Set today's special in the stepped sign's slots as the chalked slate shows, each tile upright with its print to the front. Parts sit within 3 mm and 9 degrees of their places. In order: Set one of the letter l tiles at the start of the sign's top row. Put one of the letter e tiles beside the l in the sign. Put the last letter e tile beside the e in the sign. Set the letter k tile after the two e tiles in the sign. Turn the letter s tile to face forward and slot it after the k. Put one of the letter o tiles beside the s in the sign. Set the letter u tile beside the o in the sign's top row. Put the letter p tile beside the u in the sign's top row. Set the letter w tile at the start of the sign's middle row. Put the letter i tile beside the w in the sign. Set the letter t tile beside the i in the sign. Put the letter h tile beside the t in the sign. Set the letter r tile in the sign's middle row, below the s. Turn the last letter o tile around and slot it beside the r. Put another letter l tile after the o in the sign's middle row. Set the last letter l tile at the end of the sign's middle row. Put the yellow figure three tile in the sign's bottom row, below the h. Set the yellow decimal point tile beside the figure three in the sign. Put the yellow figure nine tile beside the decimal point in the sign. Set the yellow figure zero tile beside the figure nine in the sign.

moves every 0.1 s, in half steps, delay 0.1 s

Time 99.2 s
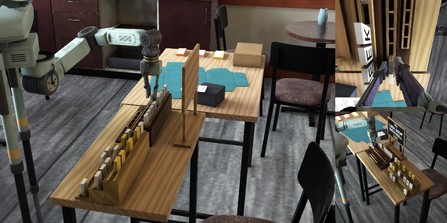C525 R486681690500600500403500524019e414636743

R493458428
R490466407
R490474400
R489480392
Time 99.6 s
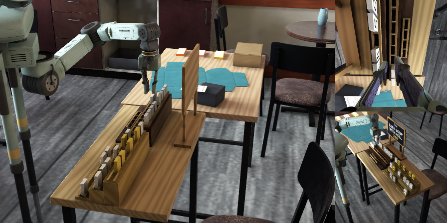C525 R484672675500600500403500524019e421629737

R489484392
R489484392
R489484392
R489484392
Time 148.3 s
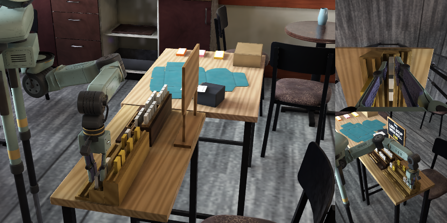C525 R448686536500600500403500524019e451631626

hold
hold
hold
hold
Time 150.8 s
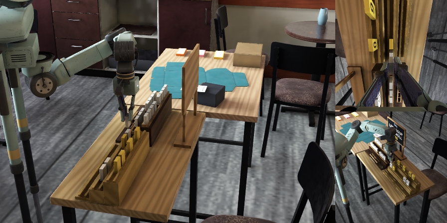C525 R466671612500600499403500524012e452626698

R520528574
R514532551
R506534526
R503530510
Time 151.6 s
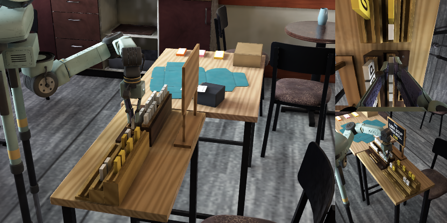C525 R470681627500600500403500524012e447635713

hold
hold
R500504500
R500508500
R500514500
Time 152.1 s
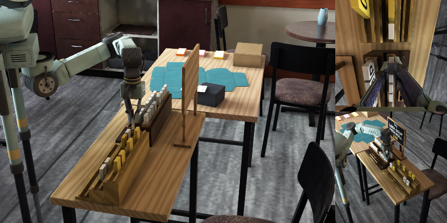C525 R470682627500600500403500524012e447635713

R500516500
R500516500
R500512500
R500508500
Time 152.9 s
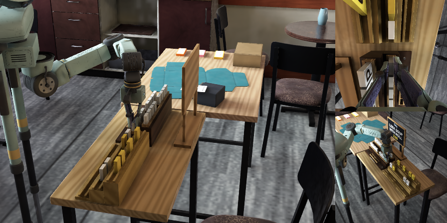C525 R470686627500600500403500524012e447637714

hold
hold
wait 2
R500490500
R499478498
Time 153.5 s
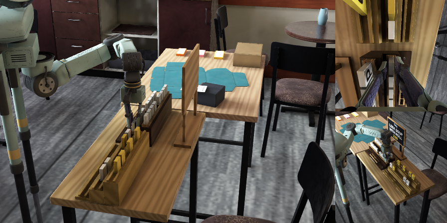C525 R470686627500600500403500524019e447637714

R498464491
R499454480
R496452457
R494456433
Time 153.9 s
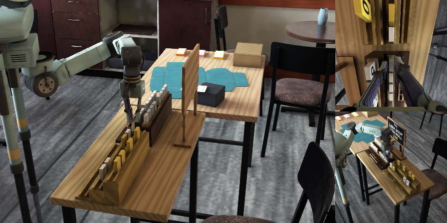C525 R470679625500600500403500524019e447633711

R493466413
R491472401
R490478397
R489482395
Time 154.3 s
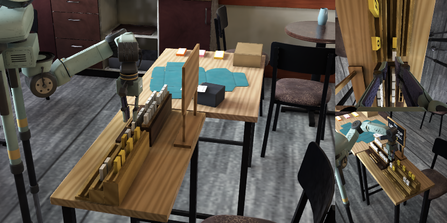C525 R468671607500600500403500524019e453626694

R490486397
R490484394
R490484394
R490484394
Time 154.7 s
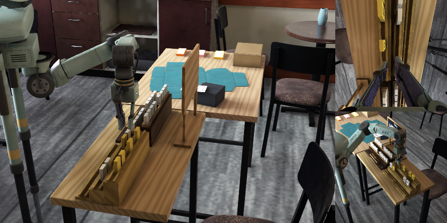C525 R466667584500600501403499524019e457623672

R490486394
R490488394
R492494403
R491500411
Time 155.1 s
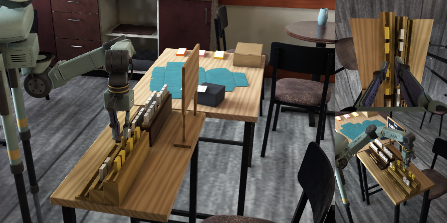C525 R464663561500600501403499524019e455621648

R494514430
R496524449
R500528474
R501526492
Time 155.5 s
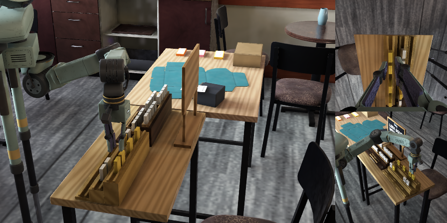C525 R462666545500600501403500524019e451624632

R503520500
R501514502
hold
hold
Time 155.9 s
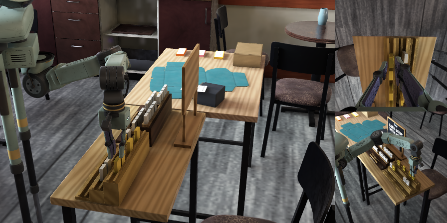C525 R462670544500600500403500524019e452626632

hold
R500508500
R500518500
R500526500
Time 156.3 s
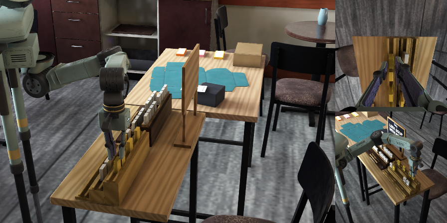C525 R462671544500600500403500524019e452626632

R500526500
R500520500
R500514500
hold
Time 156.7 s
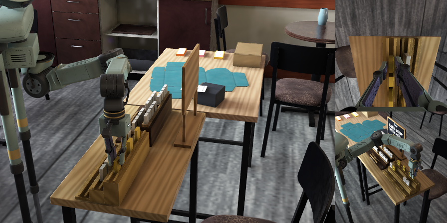C525 R462676544500600500403500524019e453628633

hold
R500500500500500500491
hold
hold
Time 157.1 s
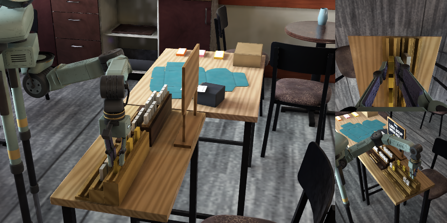C525 R462677544500600500403500524016e453629633

hold
hold
hold
R500488500500500500497
R500476500
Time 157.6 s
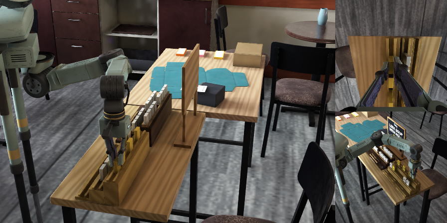C525 R462677544500600500403500524012e453629633

R500460500
R500448503
R501434517
R502432540
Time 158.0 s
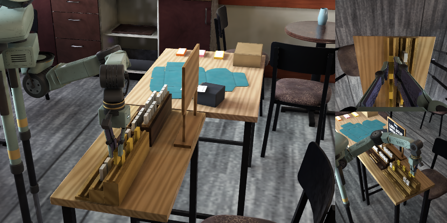C525 R462667545500600500403500524012e451625632

R506452573
R507480596
R508500607
R508514610
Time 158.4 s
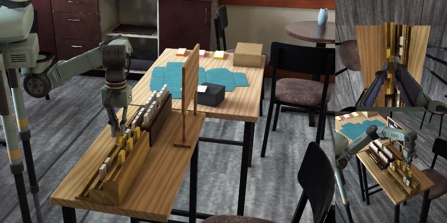C525 R463658561501600500403501524012e453619646

R507520609
R507522609
R507522609
R508522607
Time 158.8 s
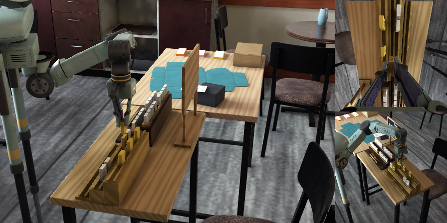C525 R465662585501600500403501524012e456620670

R507522606
R508522607
R508522610e478532599
R508522610
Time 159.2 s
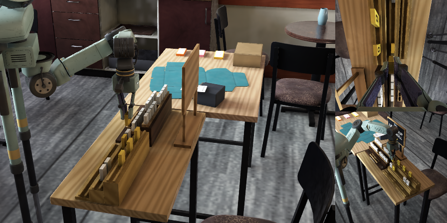C525 R466667608501600500403501524012e452624693

R507522609
R505522607
R507520609e442512590
R510522609e429496584
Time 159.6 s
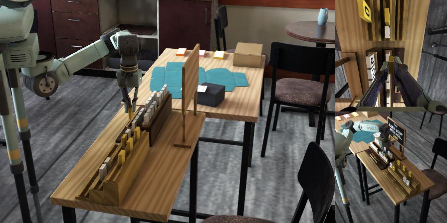C525 R468672632500600500403500524012e445631714

R507520606
R507520606e432520572
R508522607e421502565
R507524606e421502558
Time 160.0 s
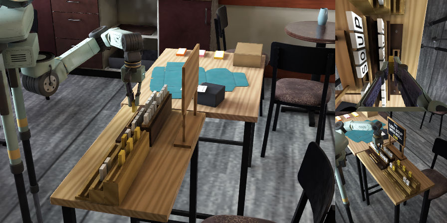C525 R469676656500600500403500524012e429633732

R505524597e433516548
R504530587e445530540
R506536567
R503538547
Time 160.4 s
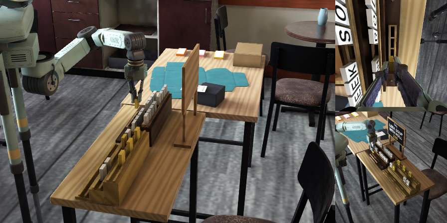C525 R470682676500600499403500524012e414636743

R502534524
R501528507
R500520500
R500512500
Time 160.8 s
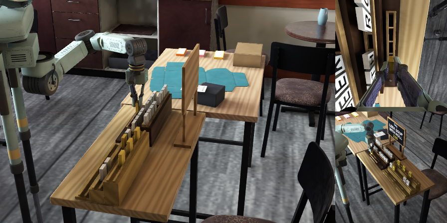C525 R470689681500600500403500524012e410641746

hold
hold
hold
R500504500
R500510500
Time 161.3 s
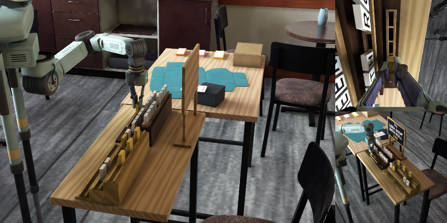C525 R471690681500600500403500524012e410642746

R500514500
R500516500
R500516500
R500514500
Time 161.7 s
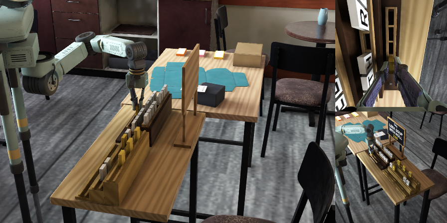C525 R471694681500600500403500524012e410643746

hold
hold
R500500500
hold
R500500500500500500507
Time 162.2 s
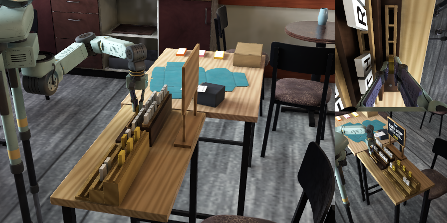C525 R471695681500600500403500524012e410644746

hold
hold
hold
hold
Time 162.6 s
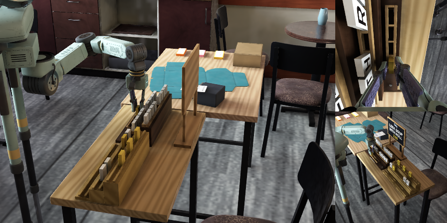C525 R471695681500600500403500524019e410644746

hold
R500490500
R500478497
R500464490
R498454481
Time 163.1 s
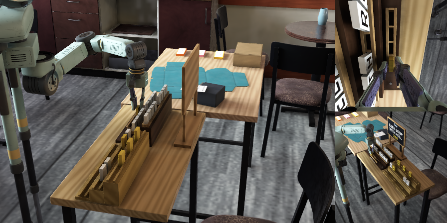C525 R471692680500600500403500524019e410643746

R496452457
R494456433
R491464411
R490472400
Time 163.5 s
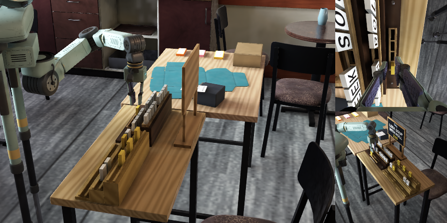C525 R469682669500600500403500524019e416637742

R490480397
R490482394
R489484392
R489484392
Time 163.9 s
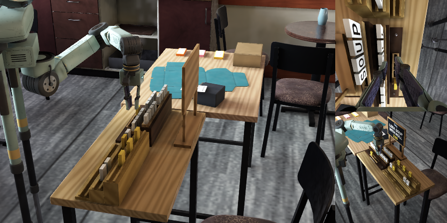C525 R467677646500600501403500524019e430629730

R489484395
R490486397
R490486397e555496416
R490486397e558514410
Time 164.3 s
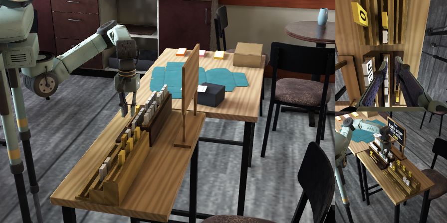C525 R465674623500600501403500524019e442622712

R491494401
R492500408
R493512428
R495522450
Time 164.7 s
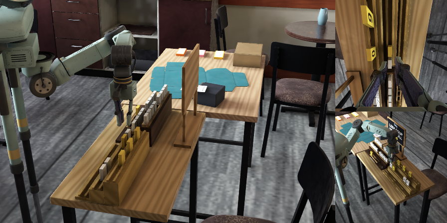C525 R463673602500600501403500524019e452623693

R498528476
R499526493
R500518500
R501510502
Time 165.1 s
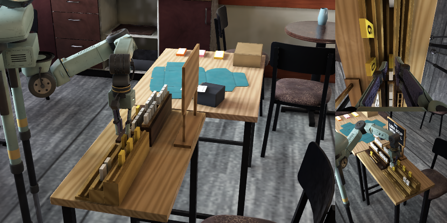C525 R463678597500600500403500524019e455624687

R500506500
R500502500
hold
hold
R500508500
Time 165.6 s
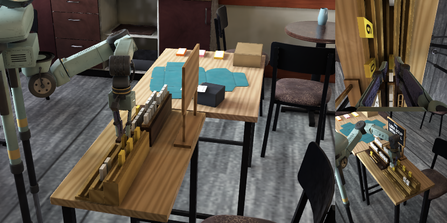C525 R463679597500600500403500524019e455625687

R500518500
R500526500
R500526500
R500520500
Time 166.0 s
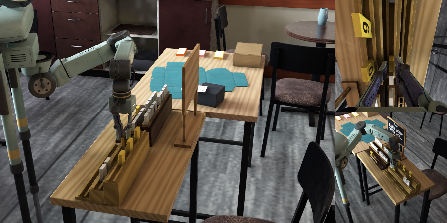C525 R463683597500600500403500524019e456626687

R500512500
hold
hold
R500500500500500500491
hold
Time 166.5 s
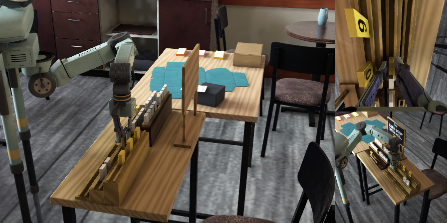C525 R463686597500600500403500524019e456628687

hold
hold
hold
hold
R500490500500500500497
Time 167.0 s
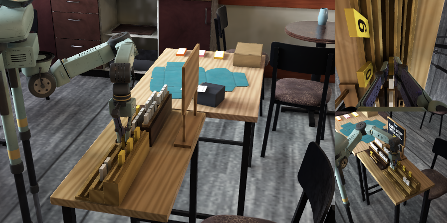C525 R463686597500600500403500524012e456628687

R500478500
R498462501
R500450503
R501436514
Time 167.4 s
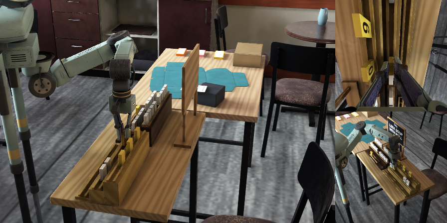C525 R463681597500600500403500524012e455626687

R502434534
R505452566
R507480593
R509504605
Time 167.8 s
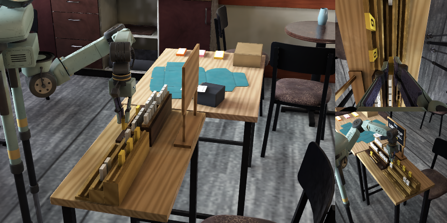C525 R463668605500600500403500524012e451621694

R510516603
R509522602
R507524603
R507524603
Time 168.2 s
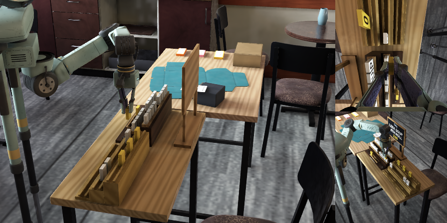C525 R465671628500600500403500524012e443626714

R510524603
R509526602
R508528600e427510566
R507530590e428500554
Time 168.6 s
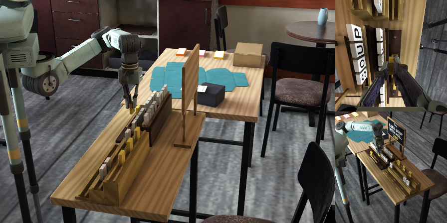C525 R467676651500600500403500524012e430634731

R506532583
R506536560
R505538540
R501534520
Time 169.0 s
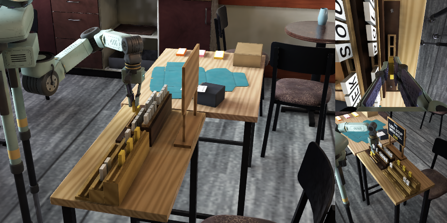C525 R468682667500600500403500524012e417638741

R499528506
R500518500
R500512500
hold
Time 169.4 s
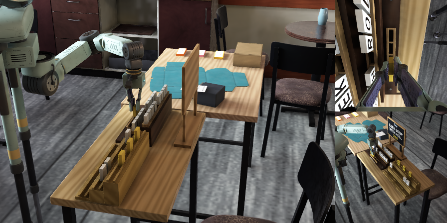C525 R468690671500600500403500524012e416641743

hold
hold
R500504500
R500508500
R500514500
